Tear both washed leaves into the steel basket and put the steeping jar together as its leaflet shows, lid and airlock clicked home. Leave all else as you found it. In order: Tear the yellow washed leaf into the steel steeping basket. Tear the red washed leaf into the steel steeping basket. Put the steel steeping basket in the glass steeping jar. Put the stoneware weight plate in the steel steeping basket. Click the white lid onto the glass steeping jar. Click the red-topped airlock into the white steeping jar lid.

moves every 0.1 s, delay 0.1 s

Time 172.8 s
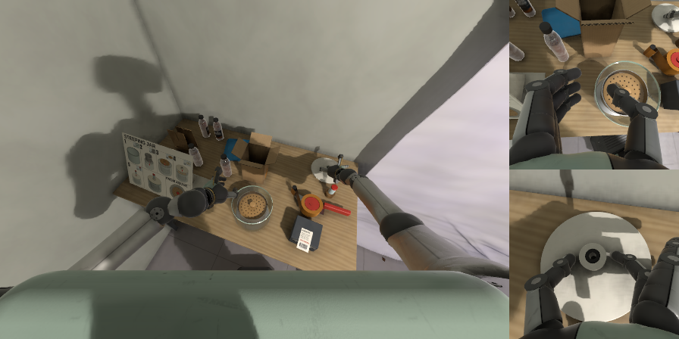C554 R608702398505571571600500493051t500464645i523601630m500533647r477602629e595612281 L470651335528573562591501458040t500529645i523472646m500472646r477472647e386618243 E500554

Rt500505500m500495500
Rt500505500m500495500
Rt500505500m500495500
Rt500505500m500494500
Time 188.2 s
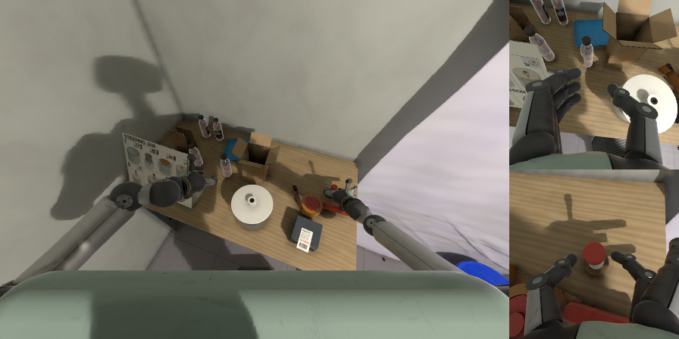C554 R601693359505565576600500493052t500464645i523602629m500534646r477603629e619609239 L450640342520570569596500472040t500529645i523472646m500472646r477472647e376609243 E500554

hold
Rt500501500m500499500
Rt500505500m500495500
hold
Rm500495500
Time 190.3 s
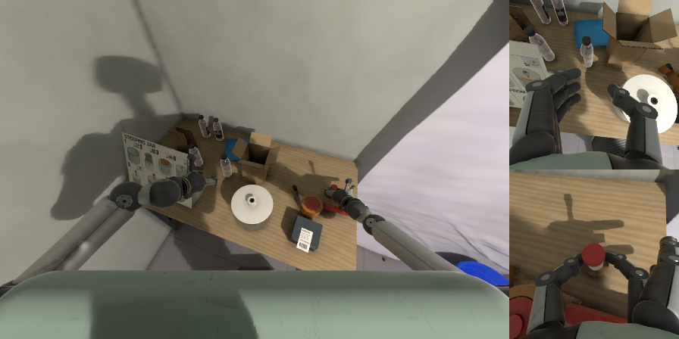C554 R601693359505565576600500493023t500479644i523592638m500520646r477591638e619609240 L450640342520570569596500472040t500529645i523472646m500472646r477472647e376609243 E500554

Ri500493504r500493504
R499498499i500493504r500493504
R500492499i500493504r500493504
R500484499i500493504r500493504
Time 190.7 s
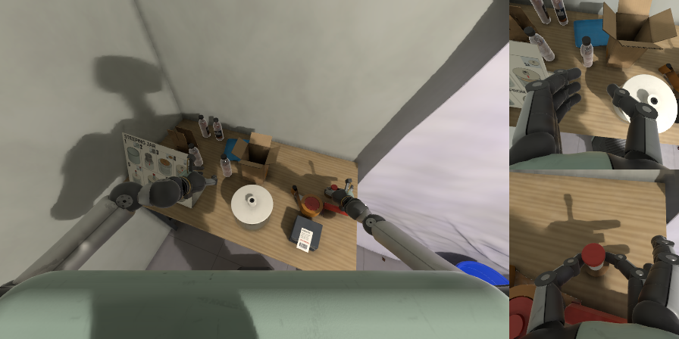C554 R601691359505565576600500493023t500479644i523583642m500520646r477583643e619609239 L450640342520570569596500472040t500529645i523472646m500472646r477472647e376609243 E500554

R498479499i500493503r500494503e511489499
R496476498500499500500
R486473495499497500500
R475470492499495500500
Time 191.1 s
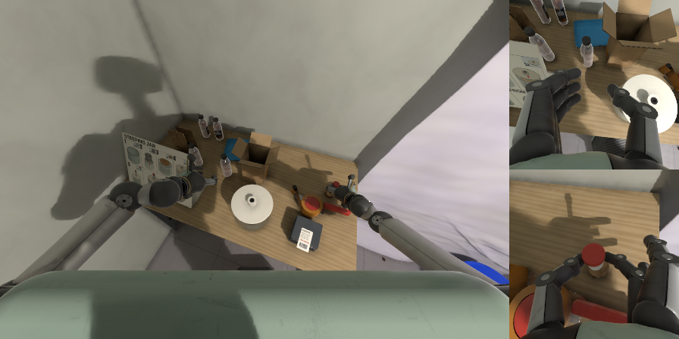C554 R596680358503565576600500496023t500479644i523578645m500520646r477579645e624603238 L450639342520570569596500472040t500529645i523472646m500472646r477472647e376609243 E500554

R467468490498493499500
R461465489498491499500e510485502
R458466489498490500500e509487504
R457469489498490500500e506492505
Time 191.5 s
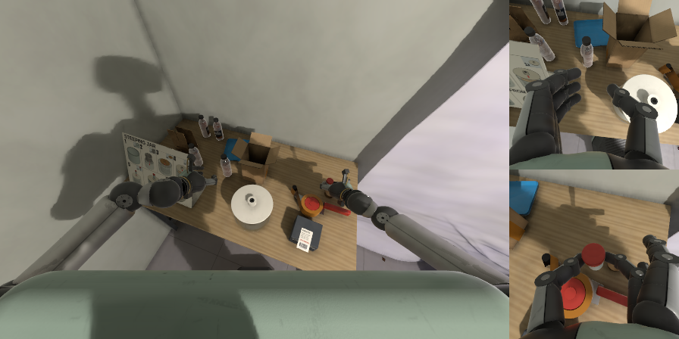C554 R579666353494567574600499509023t500479644i523577645m500520646r477578645e628597238 L450640342520570569596500472040t500529645i523472646m500472646r477472647e377609243 E500554

R456471488498490500500e503496506
R455472487499490500500e500499507
R453474487499490501500
R453477487499490501500
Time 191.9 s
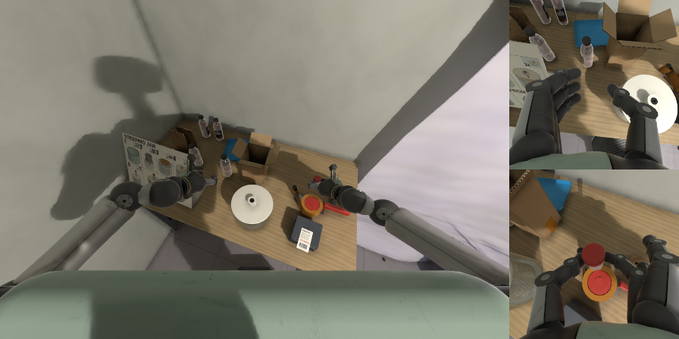C554 R559655347483569570597500524023t500479644i523577645m500520646r477578645e629597241 L450640342520570569596500472040t500529645i523472646m500472646r477472647e377609243 E500554

R451478486499489500500
R450481486500488500500
R450484486500488501500
R449486485500489501500e483518516
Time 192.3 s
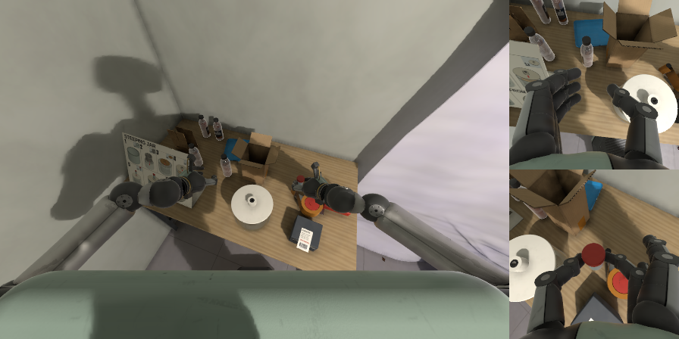C554 R537647341471569566592500540023t500479644i523577645m500520646r477578645e623604245 L450640342520570569596500472040t500529645i523472646m500472646r477472647e377609243 E500554

R449489486501489501500e481519516
R448493486502488501500e478521513
R448497485502488502500
R449499485502489502500
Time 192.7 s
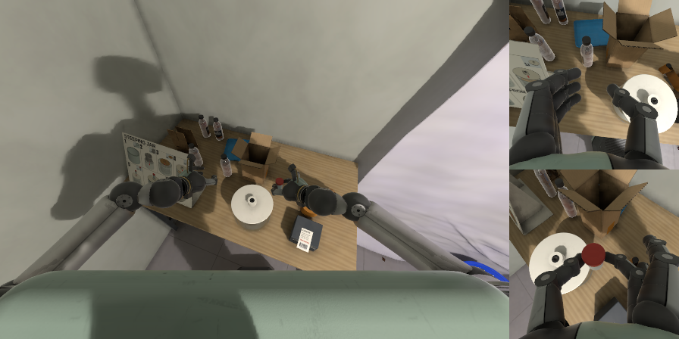C554 R514645335459567562584500555023t500479644i523577645m500520646r477578645e614613251 L450640342520570569596500472040t500529645i523472646m500472646r477472647e377609243 E500554

R452503486502490501500
R456506487502490501500
R468507490502493502500
R480505493501495502500e491505502
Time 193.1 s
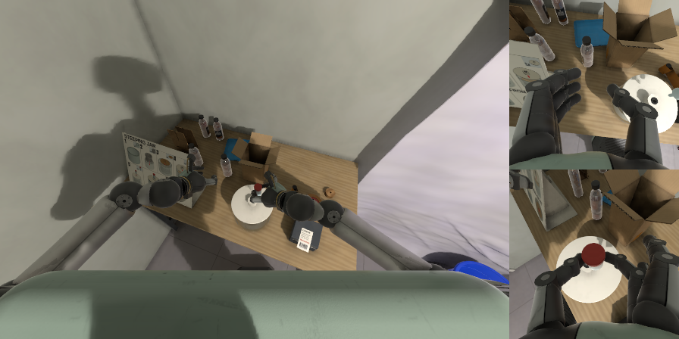C554 R499647331451565558577500564023t500479644i523577645m500520646r477578645e603621251 L450640342520570569596500472040t500529645i523472646m500472646r477472647e377609243 E500554

R491502495
R498500498
R501500499501500500500
hold
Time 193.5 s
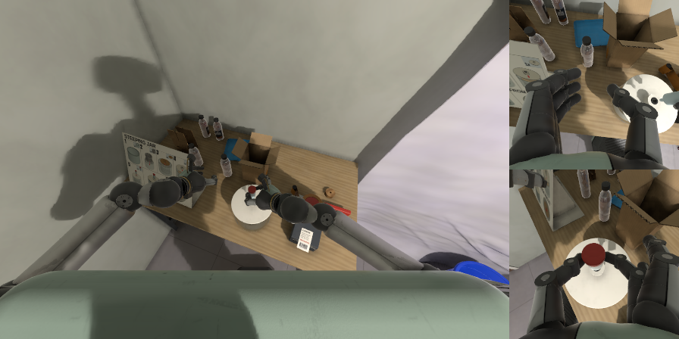C554 R496648330449564558575500566023t500479644i523577645m500520646r477578645e602621252 L450640342520570569596500472040t500529645i523472646m500472646r477472647e377609243 E500554

hold
hold
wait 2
R502499499
hold
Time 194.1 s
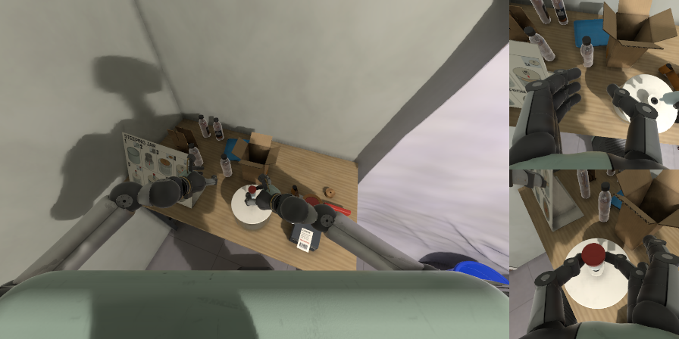C554 R496648330450564558575500566023t500479644i523577645m500520646r477578645e603621252 L450640342520570569596500472040t500529645i523472646m500472646r477472647e377609243 E500554

hold
hold
R500505498
R500510498499500500500
R500511498
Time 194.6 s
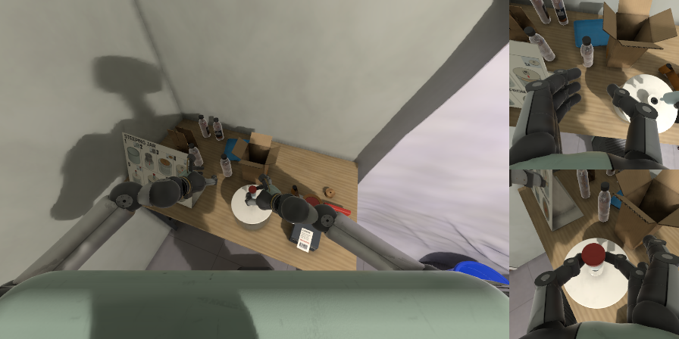C554 R496650330450564558575500566023t500479644i523577645m500520646r477578645e602621251 L450640342520570569596500472040t500529645i523472646m500472646r477472647e377609243 E500554

R500510499500500499500
R500508499
R500505499
R500503499
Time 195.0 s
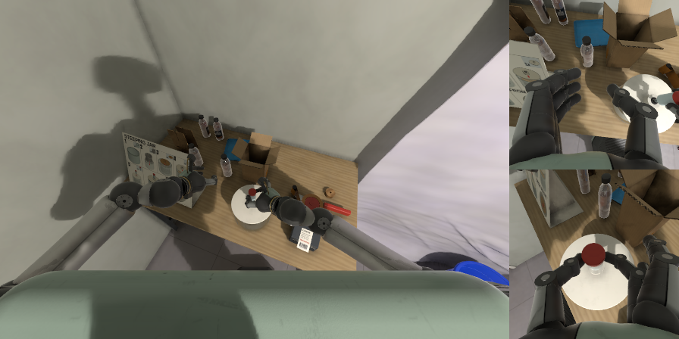C554 R496654330450565557575500566023t500479644i523577645m500520646r477578645e602622250 L450640342520570569596500472040t500529645i523472646m500472646r477472647e377609243 E500554

R500503498
R501503498
R501503499
hold
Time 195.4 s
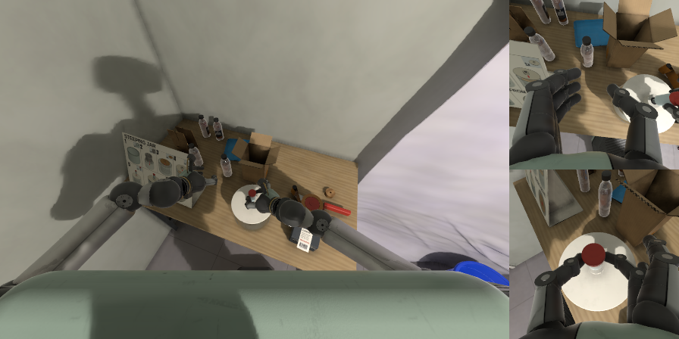C554 R496655330450565557575500566023t500479644i523577645m500520646r477578645e602622249 L450640342520570569596500472040t500529645i523472646m500472646r477472647e377609243 E500554

hold
hold
R501502499
R501505499
R500506499
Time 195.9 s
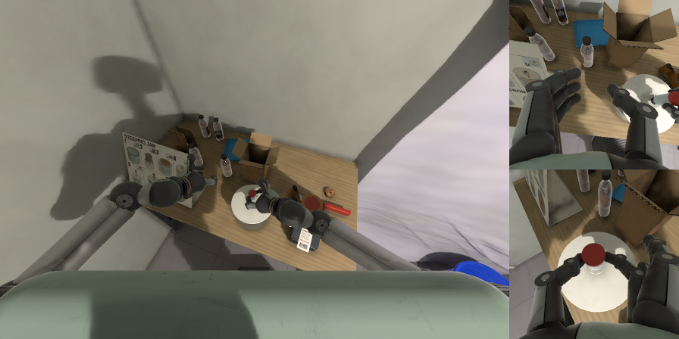C554 R496657330450565557575500566023t500479644i523577645m500520646r477578645e602622249 L450640342520570569596500472040t500529645i523472646m500472646r477472647e377609243 E500554

R500506499
R501506499
R501507498
R502509498
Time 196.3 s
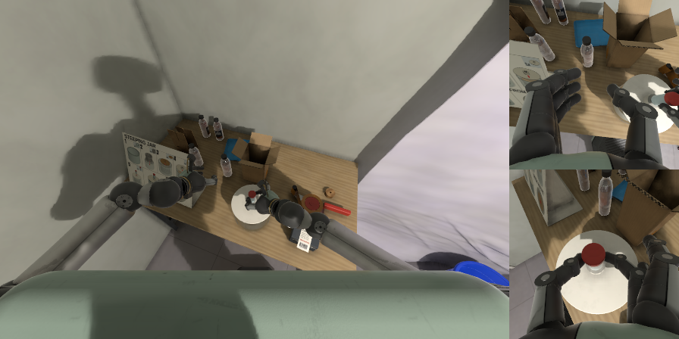C554 R496658330450564558575500566023t500479644i523577645m500520646r477578645e601622249 L450640342520570569596500472040t500529645i523472646m500472646r477472647e377609243 E500554

R502511499t500525489m500460477r500499500
R502512499499500499500
hold
hold
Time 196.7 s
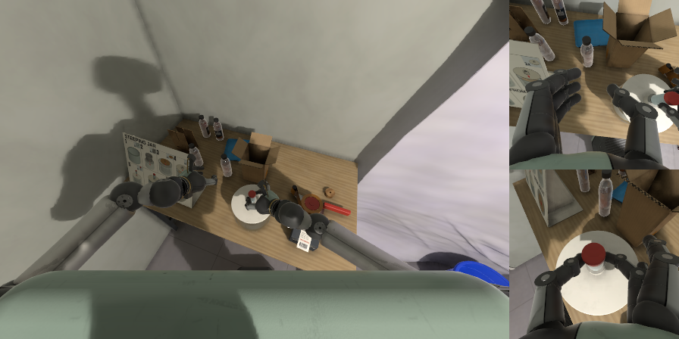C554 R496659331449563558575500566023t500479644i523577645m500520646r477577645e601623249 L450640342520570569596500472040t500529645i523472646m500472646r477472647e377609244 E500554

R502507498e501499503
R502503498
R502501499
R502499499
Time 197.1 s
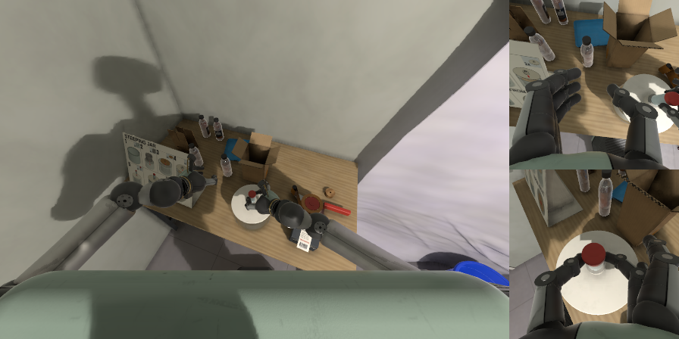C554 R496658330450565557575500566023t500479644i523577645m500520646r477577645e602622249 L450640342520570569596500472040t500529645i523472646m500472646r477472647e377609243 E500554

hold
Rt500526488m500461478
hold
hold
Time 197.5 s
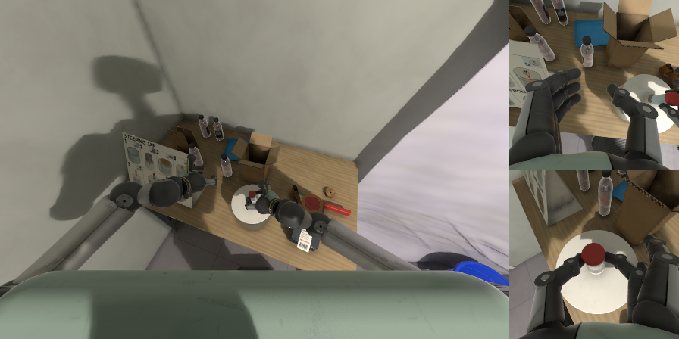C554 R496658330450565557575500566023t500479644i523577645m500520646r477577645e602622249 L450640342520570569596500472040t500529645i523472646m500472646r477472647e377609243 E500554

R501499498
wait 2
R501502499
R501505499
R501509498
R500512498
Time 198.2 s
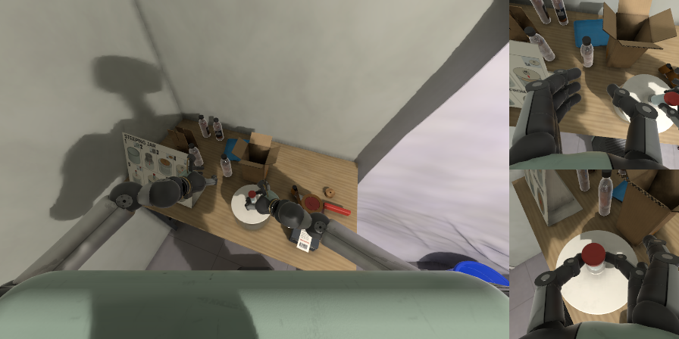C554 R496659331449564558575500566023t500480644i523577645m500520646r477577645e601622249 L450640342520570569596500472040t500529645i523472646m500472646r477472647e377609243 E500554

hold
hold
R501509499
R501506499
R501504499
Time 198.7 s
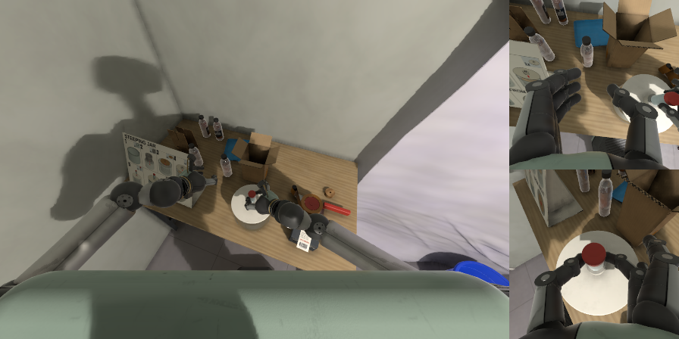C554 R496659331449564558575500566023t500480643i523577645m500520646r477577645e601622249 L450640342520570569596500472040t500529645i523472646m500472646r477472647e377609244 E500554

R501502499t500519492m500469485
Rt500507498m500488497
R501502499t500499500m500500501
Rm500501500
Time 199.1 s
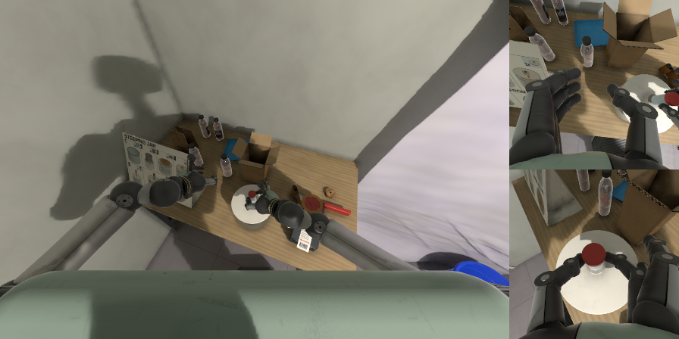C554 R496658330450565558575500566025t500478644i523577645m500521646r477577645e601622249 L450640342520570569596500472040t500529645i523472646m500472646r477472647e377609243 E500554

hold
R500501499t500500499m500500499
Rt500497500i500503499m500503500r500503499
Rt500492500i500510495m500507500r500510495
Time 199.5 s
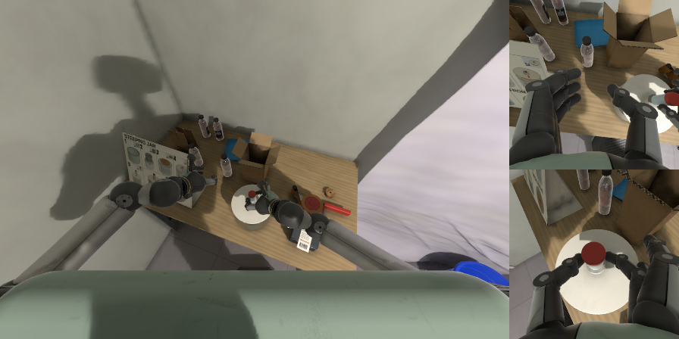C554 R496659330450565557575500566030t500476644i523579644m500524646r477579644e601622249 L450640342520570569596500472040t500529645i523472646m500472646r477472647e377609243 E500554

Rt500486501i500514493m500511500r500517491
Rt500488501i500514492m500510500r500516490
Rt500492501i500513491r500514490
Ri500511492r500509493
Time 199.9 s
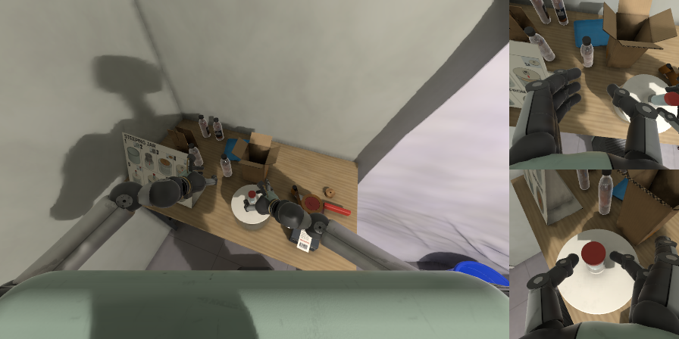C554 R496659330450565557575500566052t500464645i523595635m500534646r477597634e601622249 L450640342520570569596500472040t500529645i523472646m500472646r477472647e377609243 E500554

R501498498i500508493r500507495
R504495495i500505496r500504497
R507491491
R510486487i500503497
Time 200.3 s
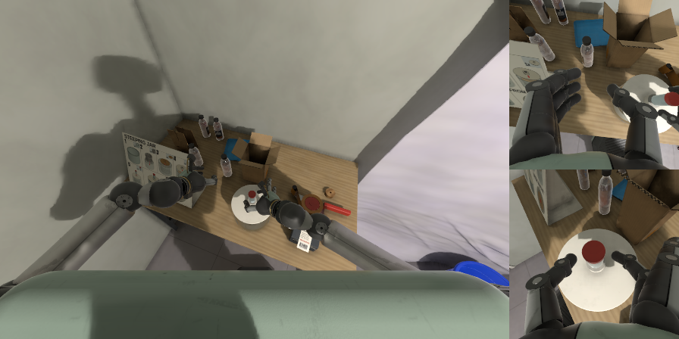C554 R497657328450565557575500566053t500464645i523600631m500535646r477602629e603621247 L450640342520570569596500472040t500529645i523472646m500472646r477472647e377609243 E500554

R513483485t500498500m500502500
R514478485t500495500m500505500e519487498
R513472485t500492500i500503497m500508500
R513468484
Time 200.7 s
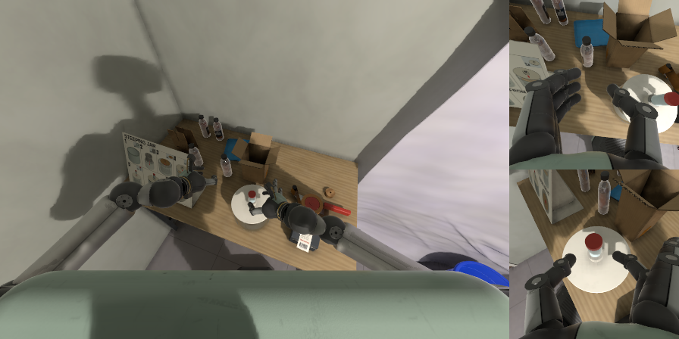C554 R503646321450565557575500566063t500459645i523600631m500540646r477602629e611616246 L450640342520570569596500472040t500529645i523472646m500472646r477472647e377609243 E500554

R513467484
R510474488
R507483492
R503492495
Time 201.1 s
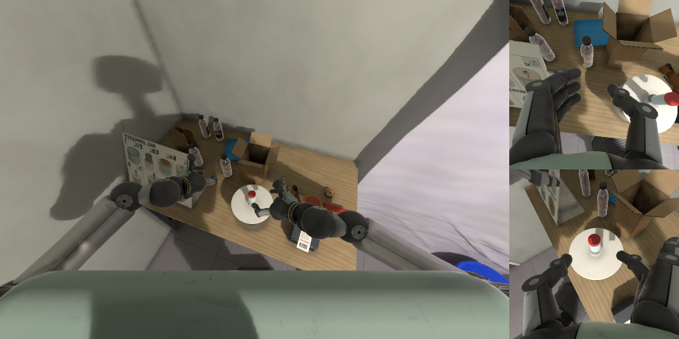C554 R507636317450565557575500566068t500456645i523600631m500542646r477602629e617611248 L450640342520570569596500472040t500529645i523472646m500472646r477472647e377609243 E500554

hold
hold
hold
hold
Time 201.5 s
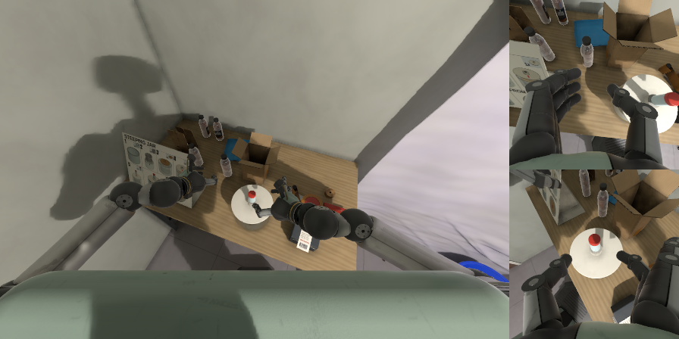C554 R507636317450565557575500566069t500456645i523600631m500542646r477602629e617610249 L450640342520570569596500472040t500529645i523472646m500472646r477472647e377609243 E500554

hold
hold
hold
hold
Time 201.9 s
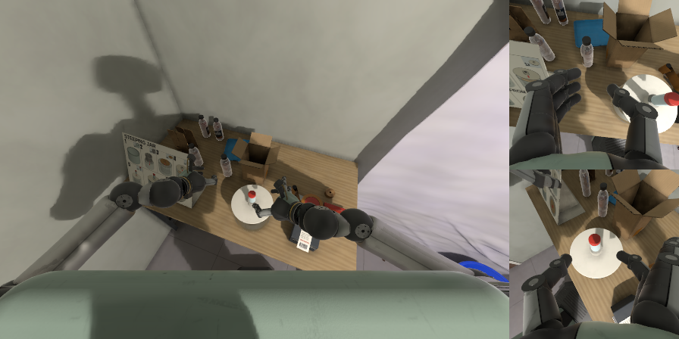C554 R507636317450565557575500566069t500456645i523600631m500542646r477602629e617610249 L450640342520570569596500472040t500529645i523472646m500472646r477472647e377609243 E500554

hold
hold
hold
hold
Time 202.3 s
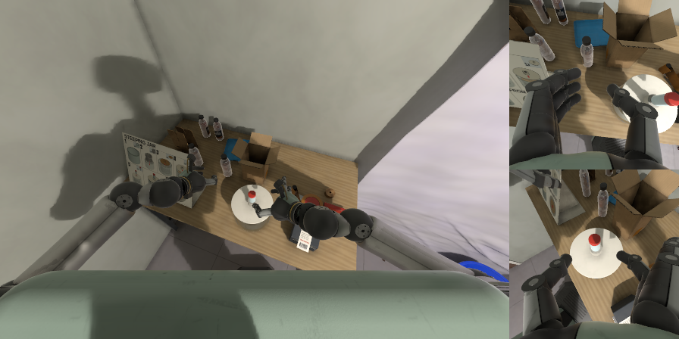C554 R507636317450565557575500566069t500456645i523600631m500542646r477602629e617610249 L450640342520570569596500472040t500529645i523472646m500472646r477472647e377609243 E500554

done
